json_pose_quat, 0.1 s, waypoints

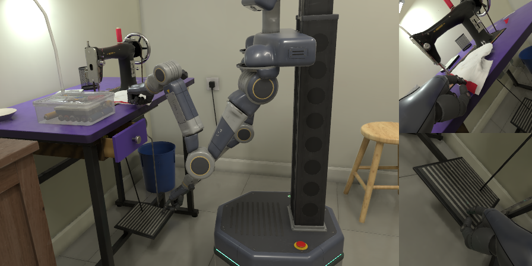R 457 -218 140, -4 0 -100, 99 10 -4, 0, tips 33 78 95, 31 122 116, 5 40 64, -10 38 58, -22 38 54. L 488 108 746, 29 -22 -93, -74 57 -36, 0, tips 33 -78 95, 29 -110 121, 5 -40 64, -10 -37 59, -22 -37 54. Base. Camera 107 1309 1067, 14 -94 -32, -99 -13 -5
{"right": {"position": [0.457, -0.218, 0.140], "rotation": [0.015, -0.669, -0.743, 0.015], "gripper": 0.000, "thumb": [0.033, 0.078, 0.095], "index": [0.031, 0.122, 0.116], "middle": [0.005, 0.040, 0.064], "ring": [-0.010, 0.038, 0.058], "little": [-0.022, 0.038, 0.054]}, "left": {"position": [0.488, 0.108, 0.746], "rotation": [0.084, -0.435, 0.881, -0.166], "gripper": 0.000, "thumb": [0.033, -0.078, 0.095], "index": [0.029, -0.110, 0.121], "middle": [0.005, -0.040, 0.064], "ring": [-0.010, -0.037, 0.059], "little": [-0.022, -0.037, 0.054]}, "base": [0.000, 0.000, 0.000]}

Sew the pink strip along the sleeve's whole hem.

{"right": {"position": [0.450, -0.221, 0.128], "rotation": [0.037, -0.668, -0.742, 0.040], "index": [0.028, 0.107, 0.122], "middle": [0.005, 0.039, 0.064]}, "left": {"position": [0.496, 0.106, 0.745], "rotation": [0.081, -0.431, 0.883, -0.166], "thumb": [0.033, -0.079, 0.094], "index": [0.028, -0.107, 0.123], "little": [-0.022, -0.037, 0.055]}}
